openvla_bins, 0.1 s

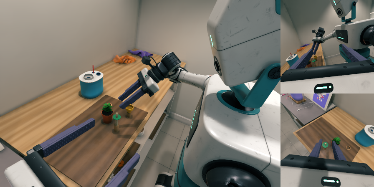R -76 36 653, -76 60 25, -20 -58 79, 44. L -68 107 339, 58 -35 74, 79 46 -40, 128. Base. Camera 590, 12 -81 -57

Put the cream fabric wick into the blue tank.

127 131 129 128 128 128 87 128 128 128 128 128 128 255 128 128 128
